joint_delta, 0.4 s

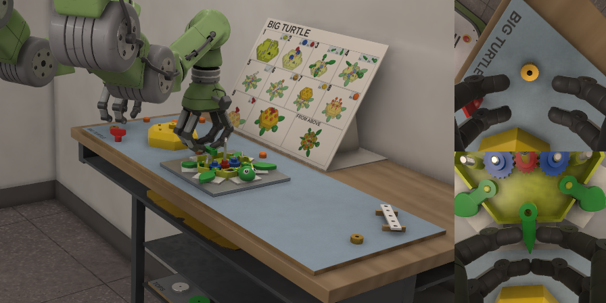R joints -36 9 40 53 135 127 -9, 474 86 36, 0 0 -100, -100 1 0, 11, tips 19 -14 131, 18 13 131, -18 7 129, -18 -7 129. L joints 25 -17 49 76 128 138 -40, 419 357 36, 1 -1 -100, 79 61 0, 39, tips 18 28 131, 18 -27 131, -18 -27 131, -18 27 130. Torso joints 725. Base. Camera -344 -1142 522, 55 77 -31, 82 -57 5

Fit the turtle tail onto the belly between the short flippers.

R499510480498512480528489t500504498i500494497m500498499r500501500 L500500500500500500500501t500501500i500500500m500500499r500500500 B500500500
